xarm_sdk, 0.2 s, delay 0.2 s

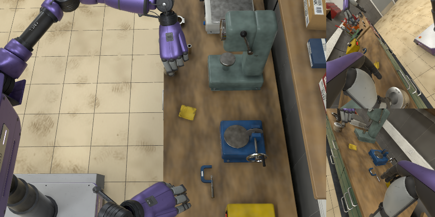R 763 -168 242, 1 0 -100, 82 57 0, 168, tips 26 -19 216, 37 183 218, 7 183 219, -22 184 213, -49 181 180. L 824 590 118, 13 5 -99, -6 100 5, 51, tips 26 -29 218, 26 -135 219, 10 -76 130, -17 -71 116, -37 -69 104. Camera 849 -521 1728, -4 47 -88, 100 1 -4
right.set_servo_cartesian([763.3, -168.5, 242.1, 179.8, 0.3, 125.1])
right.set_gripper_position(850)
right.move_thumb(26.2, -18.6, 216.2)
right.move_index(36.9, 182.5, 218.3)
right.move_middle(7.0, 183.2, 219.2)
right.move_ring(-21.9, 184.0, 212.8)
right.move_little(-49.1, 180.9, 180.0)
left.set_servo_cartesian([824.3, 590.4, 118.3, 177.3, 7.6, -176.6])
left.set_gripper_position(258)
left.move_thumb(26.1, -28.7, 217.6)
left.move_index(26.4, -135.2, 219.3)
left.move_middle(10.4, -76.4, 129.7)
left.move_ring(-17.1, -70.7, 115.8)
left.move_little(-37.1, -68.7, 104.0)

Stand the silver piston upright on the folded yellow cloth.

right.set_servo_cartesian([763.3, -168.7, 241.9, 179.8, 0.3, 125.1])
right.move_thumb(26.1, -18.5, 216.2)
right.move_index(36.9, 182.3, 218.3)
right.move_middle(6.9, 183.1, 219.3)
right.move_ring(-22.0, 183.8, 212.8)
right.move_little(-49.1, 180.7, 180.0)
left.set_servo_cartesian([827.2, 632.6, 117.7, 179.6, 2.4, -160.6])
left.set_gripper_position(257)
left.move_thumb(26.2, -28.9, 217.5)
left.move_index(26.1, -135.5, 219.3)
left.move_middle(10.4, -76.3, 129.7)
left.move_ring(-17.1, -70.7, 115.4)
left.move_little(-36.7, -68.6, 104.0)
